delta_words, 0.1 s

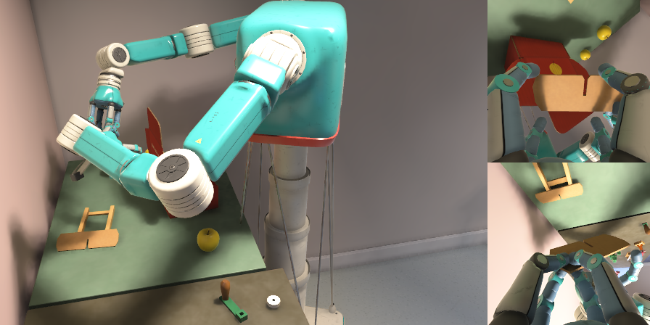R -374 452 1036, -9 80 -59, 64 -41 -65, 1, tips 0 -7 122, 7 0 123, 0 8 123, -8 0 123. L -324 487 985, 8 60 79, -99 16 -2, 95, tips 0 54 123, 54 0 123, 0 -54 123, -54 0 123. Base. Camera 733, 0 46 89, 100 0 0

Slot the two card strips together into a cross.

R right 0 close 1t500520485i471500475m500470475r530500475 L left 2 up 11 near 13 open 1t500500500i500500500m500500500r500500500 B500500500
